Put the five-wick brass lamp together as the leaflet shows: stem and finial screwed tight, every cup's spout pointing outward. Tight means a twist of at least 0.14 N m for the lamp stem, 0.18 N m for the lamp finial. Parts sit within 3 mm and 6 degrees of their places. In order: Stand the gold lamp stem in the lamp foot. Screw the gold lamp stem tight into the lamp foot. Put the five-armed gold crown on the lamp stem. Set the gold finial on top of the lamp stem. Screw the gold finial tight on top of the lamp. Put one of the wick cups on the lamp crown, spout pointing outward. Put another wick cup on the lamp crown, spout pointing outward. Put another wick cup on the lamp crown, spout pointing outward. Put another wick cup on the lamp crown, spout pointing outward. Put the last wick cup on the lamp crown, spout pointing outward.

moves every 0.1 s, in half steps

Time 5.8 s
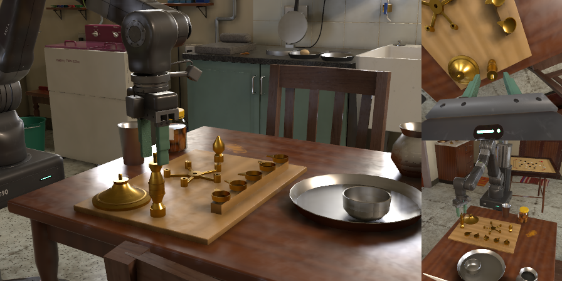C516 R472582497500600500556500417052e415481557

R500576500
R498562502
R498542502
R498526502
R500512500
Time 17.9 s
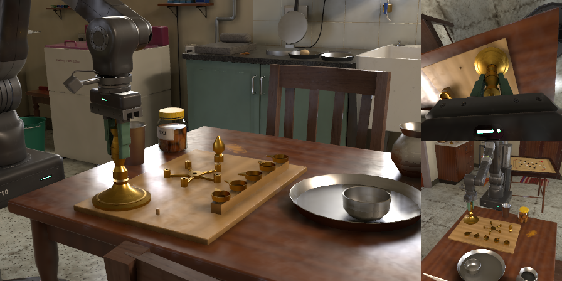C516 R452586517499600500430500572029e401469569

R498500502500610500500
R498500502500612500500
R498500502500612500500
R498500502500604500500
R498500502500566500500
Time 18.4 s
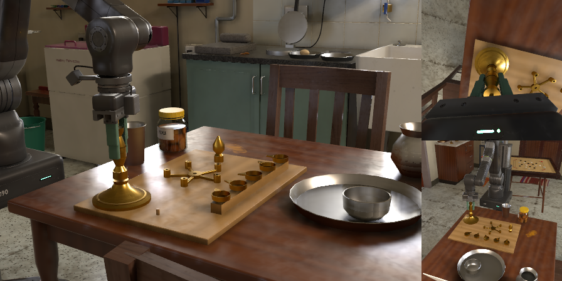C516 R452586517500600500530500595029e401469569

hold
hold
R498500502500500500500
hold
R498500502500500500514
R498500502500500500510
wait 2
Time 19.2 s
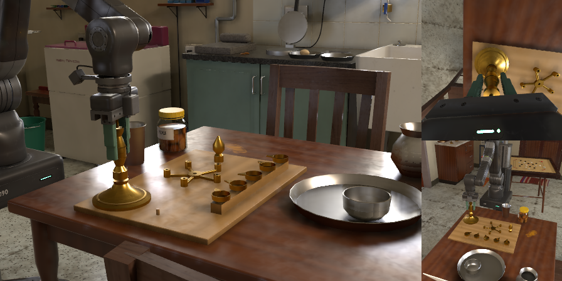C516 R452586517500600501535500594039e401469569

R500498500500492500500
R500498500500456500500
R498498500500418500500
R498498500500400500500
R498498500500396500500
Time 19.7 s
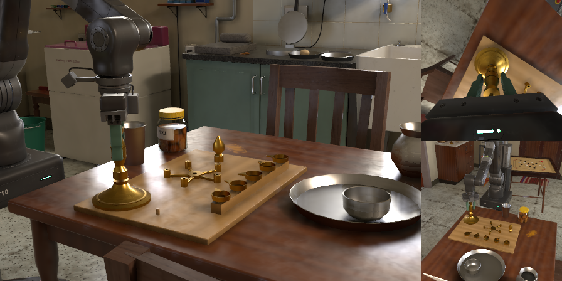C516 R452586517499600500494499600039e401469568

R498498502500396500500
R498498502500396498500
R498498500500396498500
R498498500500396500500
R500500500500396500500
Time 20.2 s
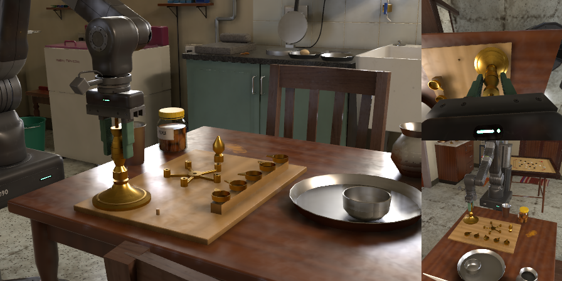C516 R452586517500600500410500543039e401469569

R500500500500396500500
R498498500500396500500
R498498502500396500500
R498498502500396500500
R498498502500396500500
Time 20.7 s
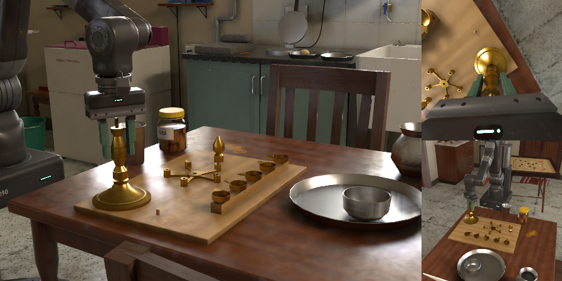C516 R452586517500600500409500458039e401469569

R498498500498396500500
R498500500498396500500
R500500502500396500500
R498498502500396500500
R498498500500396500500
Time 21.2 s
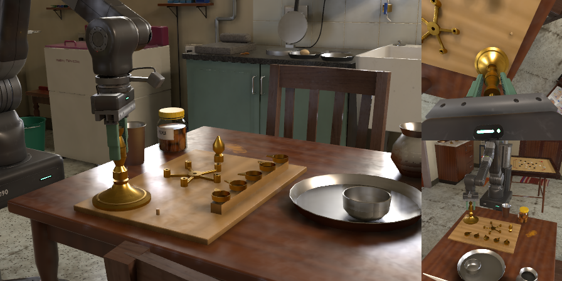C516 R452586517500600500484500401039e401469569

R498498500500396500500
R498500502500396500500
R498498502500396500500
R500498500500396500500
R500498500500396500500
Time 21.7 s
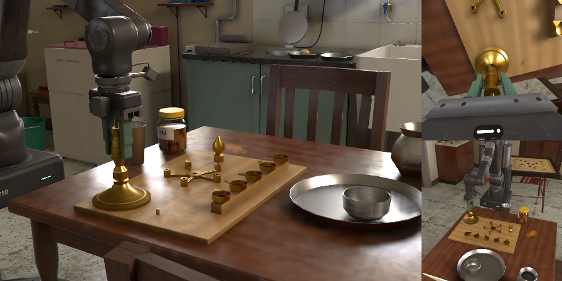C516 R452586517500600500573500431039e401469569

R498500502500396500500
R498498502500396498500
R498498500500396498500
R498498500498396500500
R498500502498396500500
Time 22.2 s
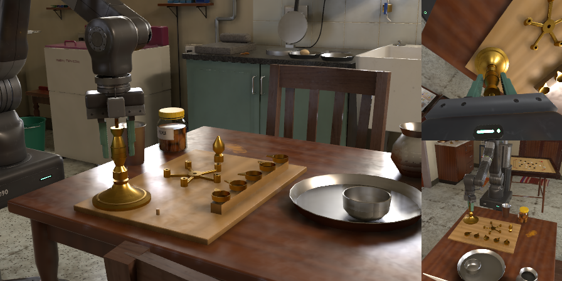C516 R452586517500600500595500531039e401469569

R498498502500402500500
R498498500500440500500
R498498500500478500500
hold
R498498502500500500461
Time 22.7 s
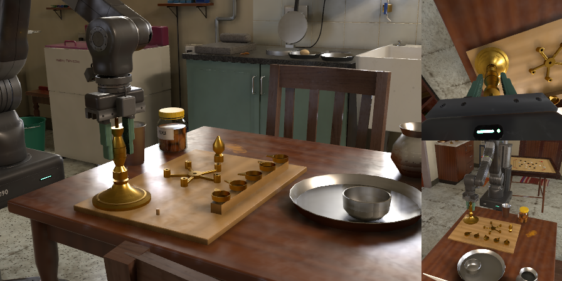C516 R452586517500600500571500571039e401469569

hold
hold
hold
hold
hold
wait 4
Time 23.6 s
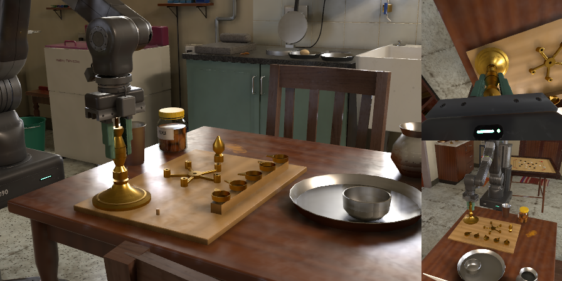C516 R452586517500600500571500570029e401469569

R500500500500544498500
R500500500500588498500
R500500500500604498500
R500500500500604498500
R498500500500604498500
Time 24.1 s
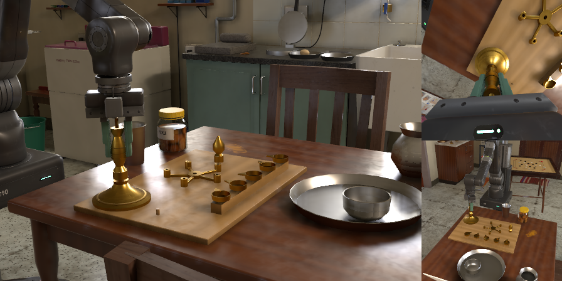C516 R452586517500600500600500498029e401469569

R498500500500604498500
R498500500500604500500
R498500500500604500500
R498500500500604500500
R498500500500604500500
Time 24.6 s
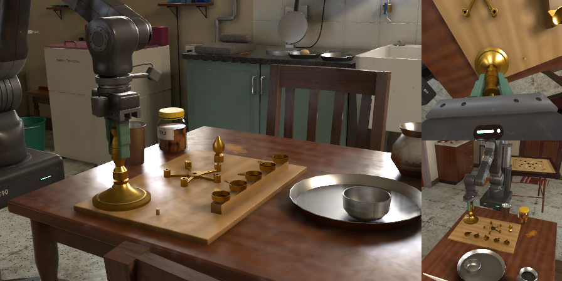C516 R452586517500600500562500422029e401469569

R498500500500604500500
R498500500500604500500
R498500500500604500500
R496500500500604500500
R496500500500604500500
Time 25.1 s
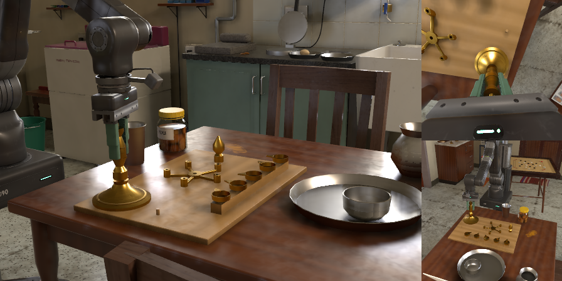C516 R452586517500600500462500408029e401469569

R496500502500604500500
R496500502500604500500
R496500502500604500500
R496500502500604500500
R498500502500606500500
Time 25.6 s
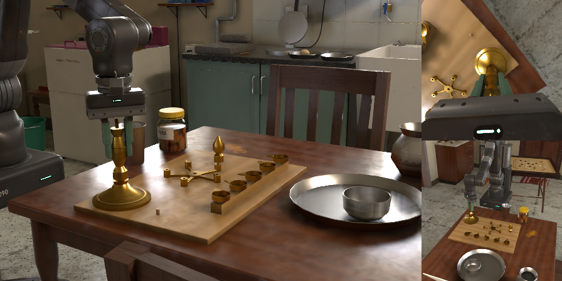C516 R452586517500600500402500480029e401469569

R498500502500606500500
R498500502500604500500
R498500502500604500500
R498500502500604500500
R498500502500604500500
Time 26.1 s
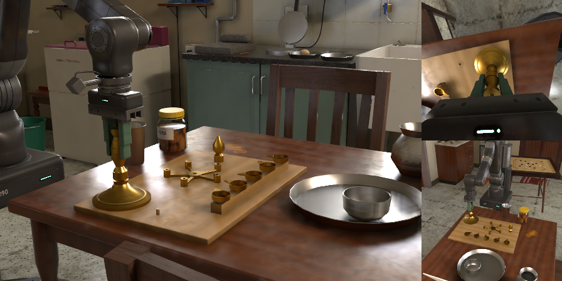C516 R452586517500600500428500570029e401469569

R498500502500604500500
R498500502500604500500
R498500502500604500500
R500500502500604500500
R500500502500598500514
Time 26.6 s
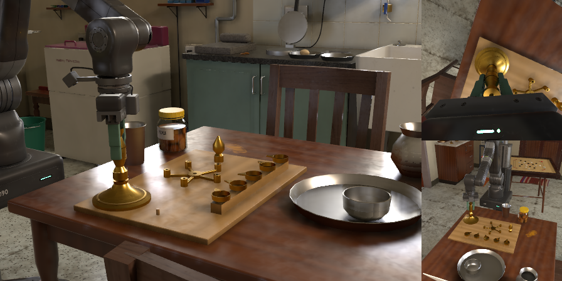C516 R452586517500600500517500599029e401469569

R500500502500562500510
hold
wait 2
R498498500
hold
hold
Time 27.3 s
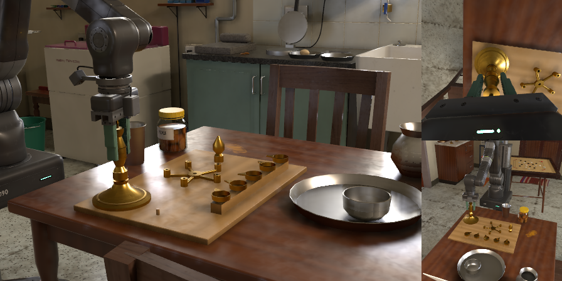C516 R452586517500600500534500594039e401469568

hold
R498498502500458500500
R498498502500414500500
R498498500500396500500
R498498500500396500500
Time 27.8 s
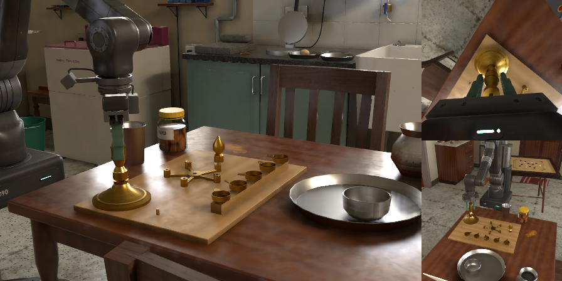C516 R452586517499600500475500597039e401469569

R498498500500396500500
R498500502500396500500
R498500500500396500500
R498498500500396500500
R500498500500396500500
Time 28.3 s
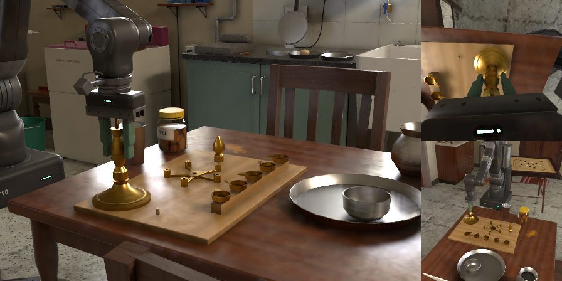C516 R452586517499600500410500543039e401469569

R500498502500396500500
R498498502500396500500
R498498500500396500500
R498500500500396500500
R498500500500396500500
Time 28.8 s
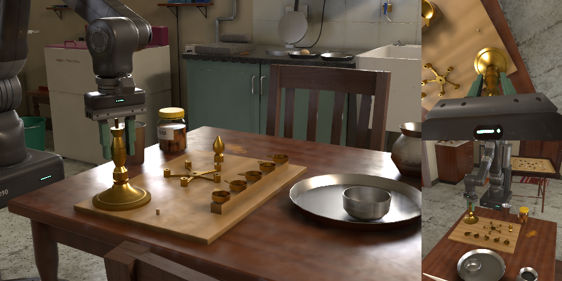C516 R452586517500600500419500441039e401469569

R498498502500396500500
R498498502500396500500
R498498502500396500500
R498500500500396500500
R500498500500396500500
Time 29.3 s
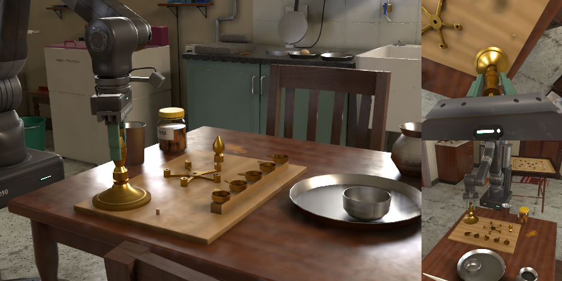C516 R452586517500600500503500400039e401469569

R500498500498396500500
R498498502498396500500
R498500502500396500500
R498500502500396500500
R498498500500396500500
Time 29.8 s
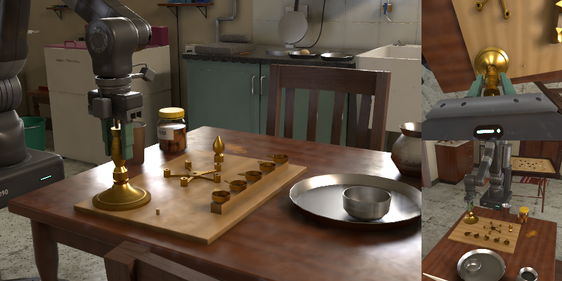C516 R452586517500600500584500446039e401469569

R498498500500396500500
R498498500500396500500
R498498502500396500500
R498498502500396500500
R500498502500396500500
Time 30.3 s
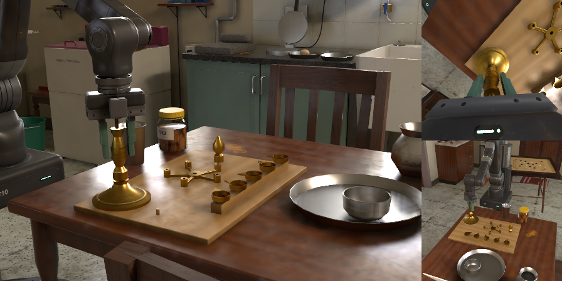C516 R452586517500600501592500540039e401469568

R500498500500402498500
R498498500500438498500
hold
hold
R498500502500500500461
hold
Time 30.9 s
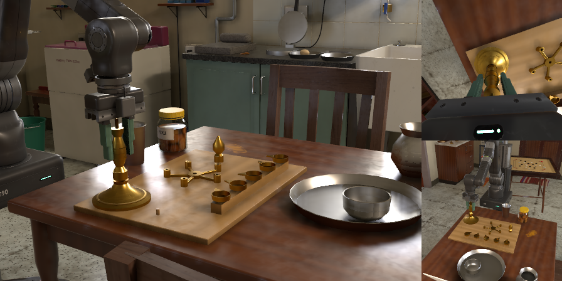C516 R452586517500600501571499570039e401469568

hold
hold
hold
hold
R498498500500544500500
R498498500500588500500
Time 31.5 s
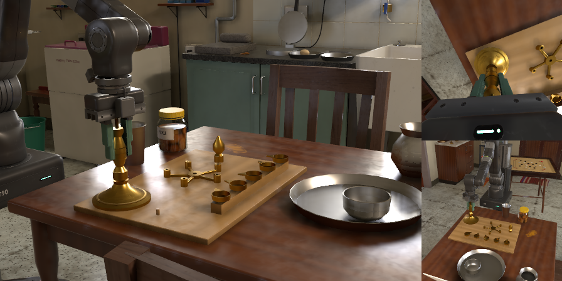C516 R452586517500600501579499561030e401469568

R498498500500604500500
R498498500500604500500
R498498500500604500500
R498498500500604500500
R498498500500604500500
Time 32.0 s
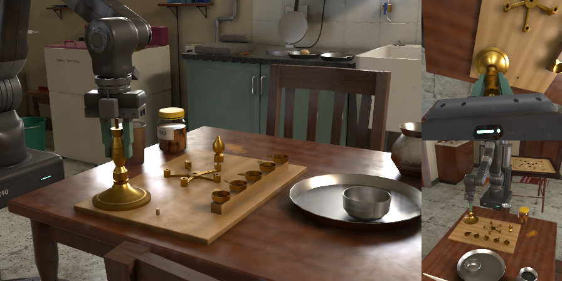C516 R452586517501600500595500469030e401469569

R498498500500604500500
R498498500500604500500
R498498500500604500500
R498498500500604500500
R498498500500604500500
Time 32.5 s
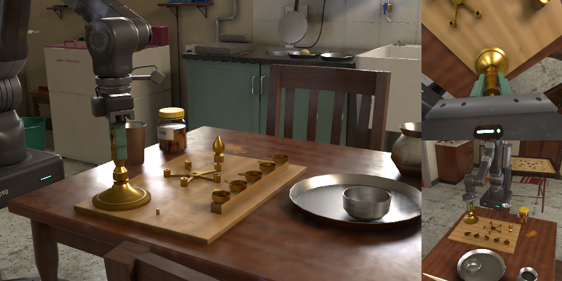C516 R452586517500600500528500404030e401469569

R498498500500604500500
R498498500500604500500
R498498500500604500500
R498498500500604500500
R498498502500604500500
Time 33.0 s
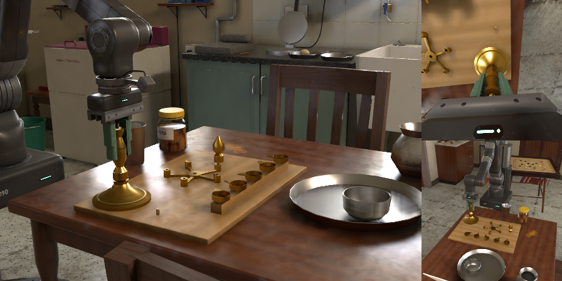C516 R452586517500600500437499423030e401469569

R498498502500604500500
R498498502500606500500
R498498502500606500500
R498498502500604500500
R498498502500604500500
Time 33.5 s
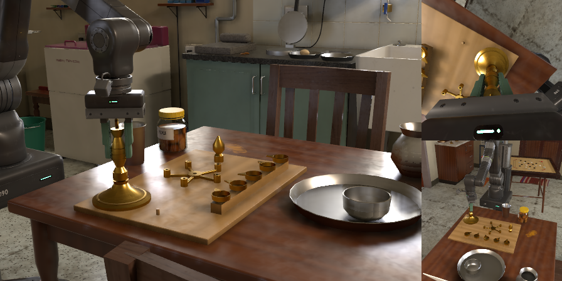C516 R452586517499600500400499509030e401470568

R498498502500604500500
R498498502500604500500
R498498502500604500500
R498498502500604500500
R498498502500604500500
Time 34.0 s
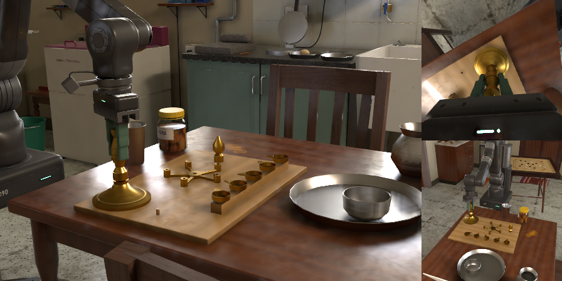C516 R452586517499600500452499587030e401470568

R498498502500604500500
R500498502500604500500
R500498502500598500514
R500498502500562500510
hold
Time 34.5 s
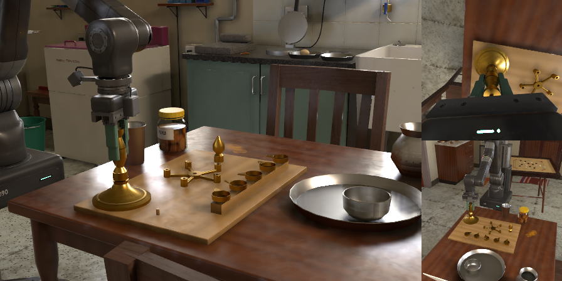C516 R452587517500600501533499594030e401470568

hold
hold
R498498500500500500500
hold
hold
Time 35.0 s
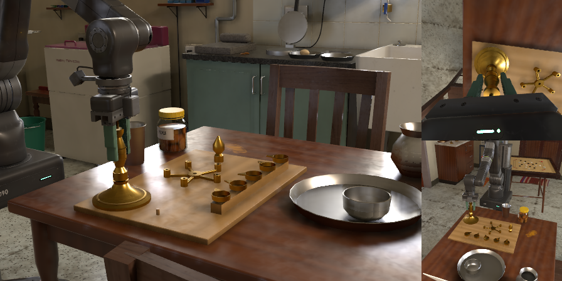C516 R452586517500600501535499594040e401470568

hold
R498500502500456500500
R498500502500414500500
R498498500500398500500
R498498500500396500500
